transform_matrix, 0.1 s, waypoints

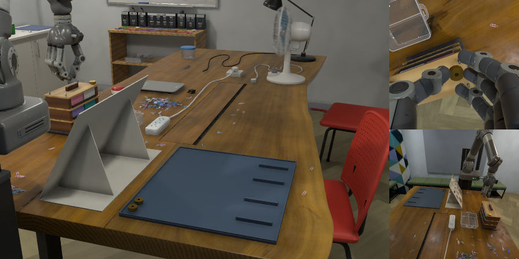R 578 137 236, 0 -1 -100, -91 42 0, 19, tips 0 -18 175, 30 14 176, 0 24 179, -30 13 176. Base. Camera -765 -787 609, 89 30 -35, 32 -95 0
matrix: -0.422 -0.906 -0.004 0.578 -0.906 0.422 -0.008 0.137 0.009 0.000 -1.000 0.236; gripper: 0.019; thumb: 0.000 -0.018 0.175; index: 0.030 0.014 0.176; middle: 0.000 0.024 0.179; ring: -0.030 0.013 0.176
base: 0.000 0.000 0.000

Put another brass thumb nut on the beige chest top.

matrix: -0.127 -0.992 -0.002 0.577 -0.992 0.127 0.000 0.183 0.000 0.002 -1.000 0.221; gripper: 0.005; thumb: 0.000 -0.011 0.172; middle: 0.000 0.009 0.174; ring: -0.030 0.014 0.176
base: 0.000 0.000 -0.001
